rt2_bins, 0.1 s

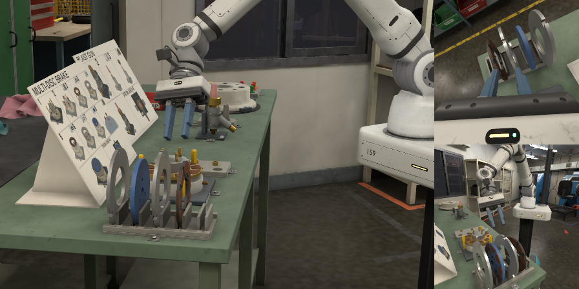R 718 -74 180, 43 46 -78, 53 -82 -19, 30. Base. Camera 1468 1197 545, -54 -80 -25, -83 55 2

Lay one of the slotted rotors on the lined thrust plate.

0 136 132 132 109 133 143 186 128 128 128
